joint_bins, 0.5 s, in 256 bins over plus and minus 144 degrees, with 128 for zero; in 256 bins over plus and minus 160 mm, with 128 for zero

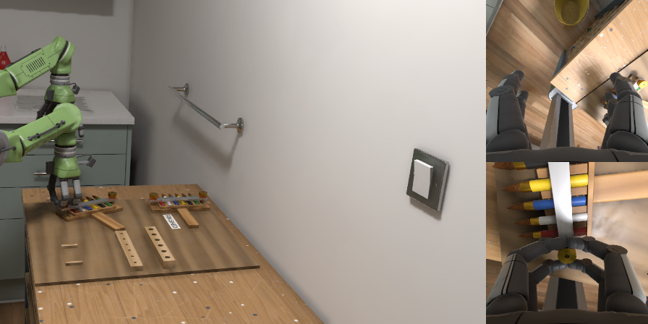R joints -46 5 46 49 137 123 -105, 410 146 43, 0 0 -100, 32 -95 0, 0, tips 18 -7 131, 18 7 131, -18 7 131, -18 -7 131. L joints 35 -17 92 38 120 148 -143, 422 441 190, 0 0 -100, 68 -73 0, 126, tips 18 74 147, 18 -74 147, -18 -74 147, -18 74 147. Torso joints 771. Base. Camera 223 -1593 701, 37 89 -27, 93 -36 9

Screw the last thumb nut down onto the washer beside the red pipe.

128 130 121 134 126 131 182 0 128 145 111 128 104 102 128 104 103 128 152 103 128 128 128 128 128 128 128 255 128 128 128 128 128 128 128 128 128 128 128 128 128 128 128 128
